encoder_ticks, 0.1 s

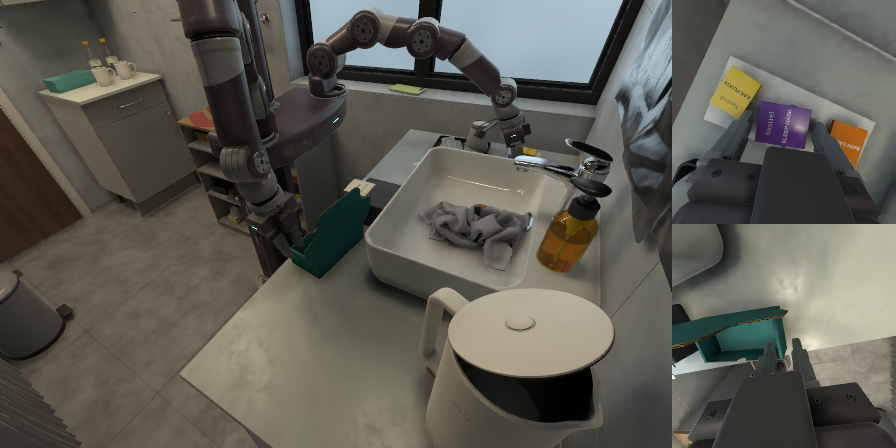R joints 47 30 9 126 35 21 -72, 304 -380 89, 13 16 -98, -13 -98 -18, 24. L joints 11 59 28 40 -4 28 7, 673 316 29, 40 11 -91, 26 -97 -1, 85. Torso joints 695. Base. Camera 667 -736 559, -43 63 -64, 86 51 -7
2579,2385,2147,3480,2444,2285,1233,24,2174,2720,2372,2505,2002,2364,2127,85,695,0,0,2048

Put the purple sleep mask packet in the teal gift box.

2579,2386,2147,3480,2443,2285,1234,24,2176,2720,2372,2505,2010,2364,2121,83,695,0,0,2048
